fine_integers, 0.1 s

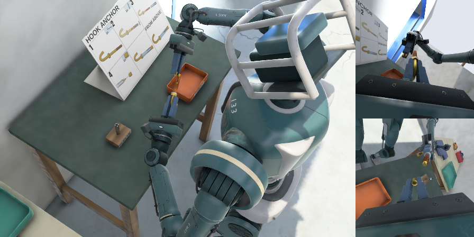R 410 -151 987, -25 78 -57, 21 62 76, 14. L 351 -41 988, 29 -91 28, -91 -17 38, 9. Base. Camera 7 586 2043, 24 -46 -85, -84 -53 6
41008,-15143,98746,-1134,-25238,-12404,1372,35103,-4135,98794,12646,-5750,12459,922,0,0,0

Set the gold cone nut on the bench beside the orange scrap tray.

42487,-14292,95551,-4005,-26540,-8957,0,35097,-4146,98802,12628,-5742,12462,35,0,2,0
